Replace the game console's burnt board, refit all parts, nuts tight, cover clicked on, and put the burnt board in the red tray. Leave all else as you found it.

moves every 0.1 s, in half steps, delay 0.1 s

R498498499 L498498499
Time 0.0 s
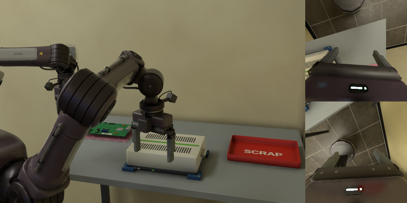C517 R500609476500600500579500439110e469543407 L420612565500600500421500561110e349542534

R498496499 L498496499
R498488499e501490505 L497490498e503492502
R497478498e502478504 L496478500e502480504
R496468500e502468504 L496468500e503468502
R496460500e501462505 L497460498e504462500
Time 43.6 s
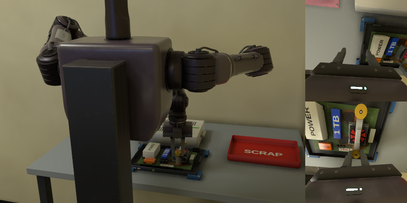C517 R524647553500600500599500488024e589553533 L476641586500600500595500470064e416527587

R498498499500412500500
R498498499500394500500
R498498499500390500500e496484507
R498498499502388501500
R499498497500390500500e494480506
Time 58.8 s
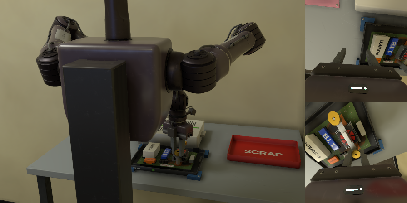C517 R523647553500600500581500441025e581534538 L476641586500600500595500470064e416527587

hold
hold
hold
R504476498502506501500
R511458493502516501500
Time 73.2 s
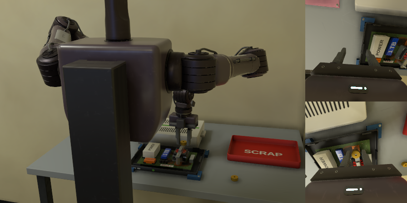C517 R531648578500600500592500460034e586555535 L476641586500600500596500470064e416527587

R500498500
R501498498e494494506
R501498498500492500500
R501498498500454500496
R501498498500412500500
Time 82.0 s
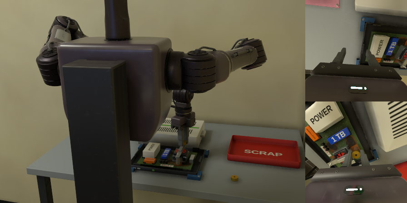C517 R531647578500600500555500583025e584547537 L476641586500600500596500470064e416527587

R501498498500390500500
R501498498500388500500
R501498498500388500500e489474507
R501498498500390500500
R501498498500390500500e483472509
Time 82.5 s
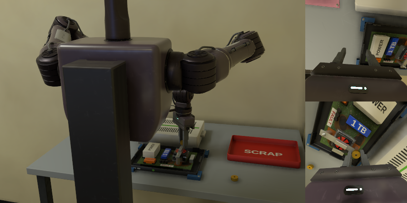C517 R531647578500600500455500589025e582540539 L476641586500600500596500470064e416527587

R501498498500390500500
R501498498500390500500
R501498498500390500500
R501498498500390500500e494492503
R501498498500390500500e499506502
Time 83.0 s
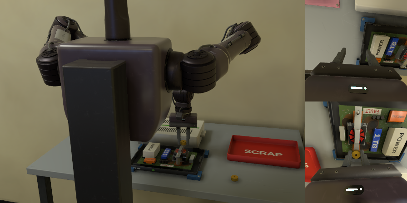C517 R531647578500600500400500506025e578533540 L476641586500600500596500470064e416527587

R501498498500390500500
R501498498500388500500e499502502
R501498498500388500500
R501498498500390500500e499504502
R501498498500390500500e499506502
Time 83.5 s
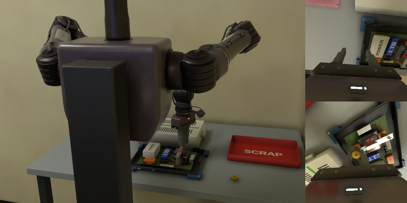C517 R531647578500600500445500417025e578533540 L476641586500600500596500470064e416527587

R501498498500390500500e499506502
R501498498500390500500
R501498498500390500500
R501498498500396500500
R501498498500436500500
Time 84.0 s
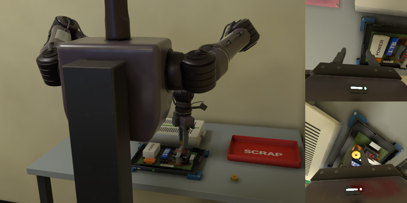C517 R531647578500600500544500410025e577531541 L476641586500600500596500470064e416527587

R501498498500478500500
R501498498500496500500
hold
R501498498500500500510
R501498498500500500509
hold
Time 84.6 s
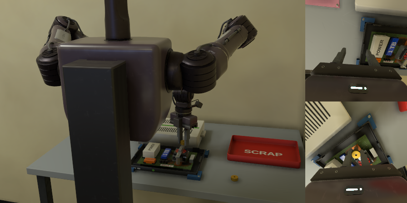C517 R531647578500600500568500427025e575529541 L476641586500600500596500470064e416527587

hold
hold
hold
R498498496500508500500
R498498496500546500500
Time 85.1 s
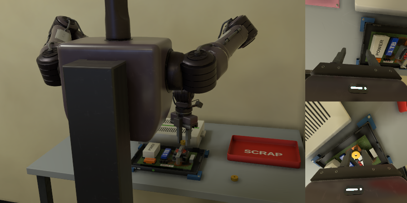C517 R532647578500600500568500427034e575529541 L476641586500600500595500470064e416527587

R499500497500588500500
R501500498500608500500
R501500498500610500500
R499498497500610500500
R498498499501610498500
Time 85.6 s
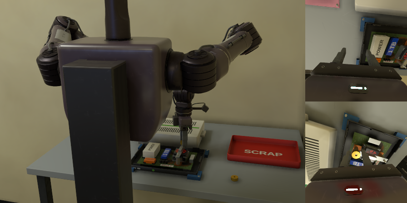C517 R532647578499600500498500400034e580535540 L476641586500600500595500470064e416527587

R498498499498610499500e504524500
R499500497500610500500
R499500497500610500500
R499498497500610500500
R501498498501610498500
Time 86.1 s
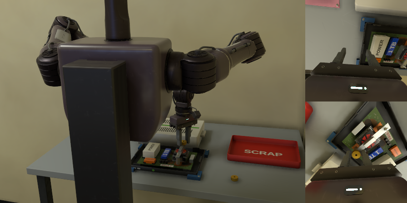C517 R531647578500600500413500451034e583543538 L476641586500600500596500470064e416527587

R499500497500610500500e504520498
R499500497500610500500
R498498499500610500500
R498498499500610500500
R499498497500610500500
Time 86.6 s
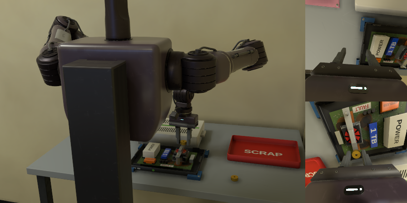C517 R531647578500600500414500551034e585549537 L476641586500600500596500470064e416527587

R499500497500612500500e499504502
R501500498500612500500e493494508
R498498499498610499500
R498498499500610500500e494502506
R499500497500610500500e499496502
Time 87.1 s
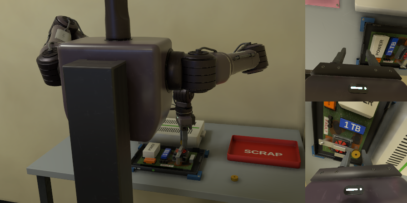C517 R531647578500600500501500600034e585552536 L476641586500600500596500470064e416527587

R499498497500610500500
R499498497500612500500e499500502
R501498498500612500500
R499498497500610500500e494496506
R499500497498610499500e494494506
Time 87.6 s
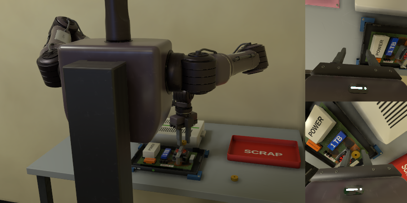C517 R532647578500600500582500557034e586552536 L476641586500600500595500470064e416528587

R500498500500610500500
R499500497500602500500
R499498497500564500500
R499498497500522500500
hold
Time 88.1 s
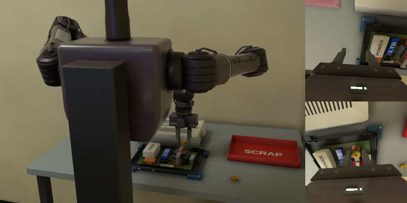C517 R531647578500600500593500462034e586554536 L476641586500600500596500470064e416527587

R499498497500500500485
hold
hold
hold
hold
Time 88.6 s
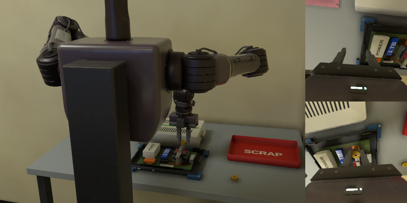C517 R531647578500600500592500461023e586554535 L476641586500600500596500470064e416527587

hold
R501500498500492500500
R501500498500454500500e493488508
R501498498501412498500
R501500498500392500500
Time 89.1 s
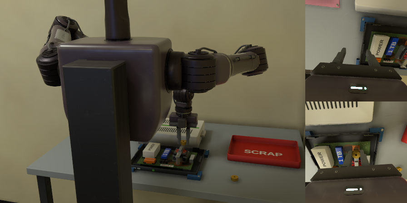C517 R531647578500600500599500483023e586553536 L476641586500600500596500470064e416527587

R501500498500390500500e494478510
R501500498500390500500
R501500498500390500500
R501498498502390501500e491474507
R501498498500388500500
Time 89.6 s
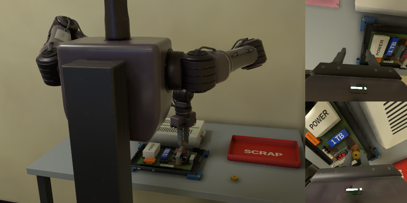C517 R531647578500600500564500577023e584547537 L476641586500600500596500470064e416527587

R501500498500388500500
R501500498502390501500
R501500498500390500500e489476507
R501500498500390500500
R501500498502388501500e484472507
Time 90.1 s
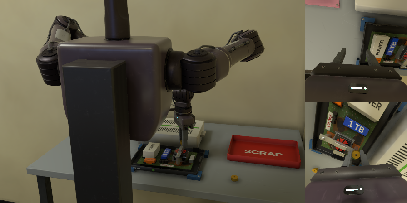C517 R531647578500600500465500594023e582540539 L476641586500600500595500470064e416527587

R501500498500390500500
R501500498500390500500
R501500498500390500500
R501500498500390500500e494490503
R501500498500390500500e499502502
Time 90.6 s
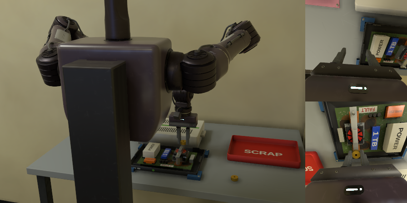C517 R531647578500600500401500517023e578533541 L476641586500600500596500470064e416527587

R501500498500388500500e499502502
R501500498499388502500e499502502
R501500498500390500500e499502502
R501500498500390500500e502508501
R501500498500390500500
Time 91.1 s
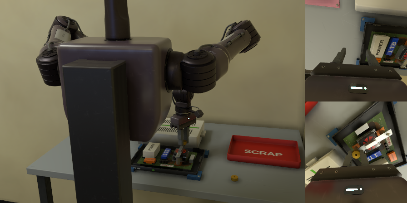C517 R531647578500600500436500423023e578533540 L476641586500600500596500470064e416527587

R501500498500390500500e499502502
R501500498500390500500
R499498497500390500500e499504502
R499500497500388500500
R499500497500396500500
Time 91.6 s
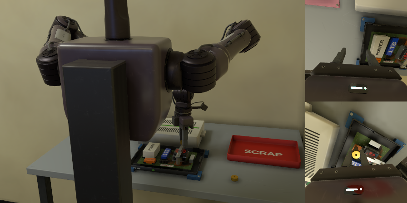C517 R531647578500600500534500406023e578533540 L476641586500600500596500470064e416527587

R499500497500436500500
R499500497498478499500
R499500497500496500500
hold
hold
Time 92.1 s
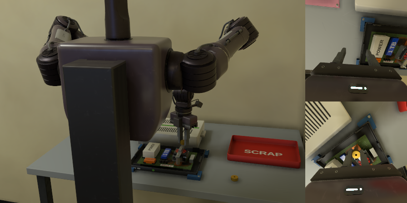C517 R531647578500600500568500426023e576530541 L476641586500600500595500470064e416527587

R501500498500500500511
hold
hold
hold
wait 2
R498498496500508500500
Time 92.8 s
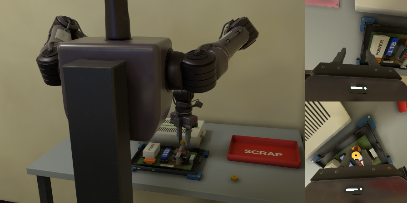C517 R532647578500600500568500426034e576530541 L476641586500600500596500470064e416527587

R498498496500542500500
R499498497500578500500
R500498500500596500500
R501498498500600500500
R501498498500602500500
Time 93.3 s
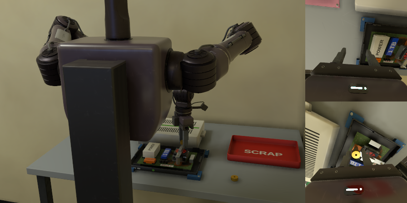C517 R531647578500600500515500401034e579534540 L476641586500600500595500470064e416527587

R498500499500600500500
R499500497500600500500
R499498497501600498500
R499498497500600500500
R498500499500598500500e503518499
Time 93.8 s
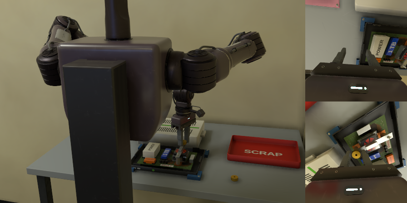C517 R531647578500600500428500431034e583542538 L476641586500600500596500470064e416527587

R499500497500598500500
R498498499500594500500
R499498497500558500500
R501498498500520500500
hold
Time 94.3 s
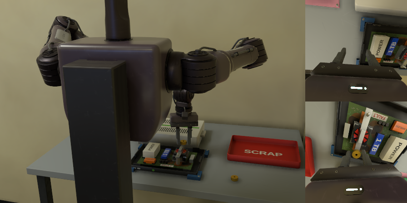C517 R532647578500600500400500496034e585547537 L476641586500600500596500470064e416527587

R498500499500500500485
hold
hold
R499498497
hold
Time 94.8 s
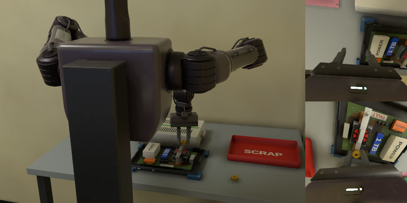C517 R531647578499600500400499496024e585547537 L476641586500600500596500470064e416527587

hold
R500498496500492500500
R500498496501458498500
R500498496501420498500
R501498498500402500500e488476509
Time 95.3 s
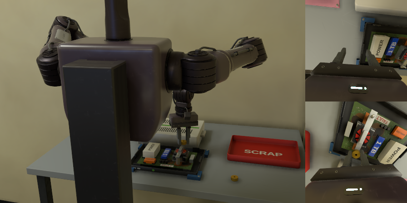C517 R531647578500600500403500475023e584546537 L476641586500600500596500470064e416527587

R501498498500400500500
R501498498500400500500
R501498498500400500500
R501498498500400500500
R501498498500400500500e483472509
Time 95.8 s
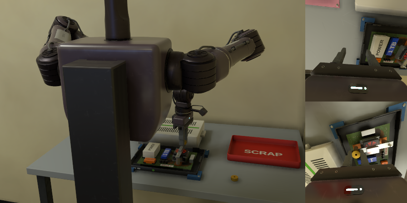C517 R531647578500600500464500407023e582540539 L476641586500600500596500470064e416527587

R501498498500400500500
R501498498500400500500
R501498498500400500500
R501498498500408500500
R501494498500442500500
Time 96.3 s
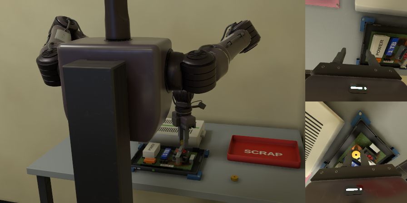C517 R531647578500600500554500416023e578533540 L476641586500600500595500470064e416527587

R501492498
hold
hold
hold
R506476501501504498500
R517458507501512498500
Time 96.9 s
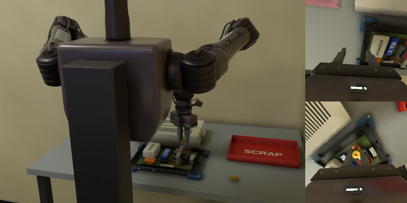C517 R531646578500600499567500426023e577531541 L476641586500600500596500470064e416527587

R547466526503532499500
R575484542500554500500
R590496551499566502500
R594500553500568500500
R592506552501570498500
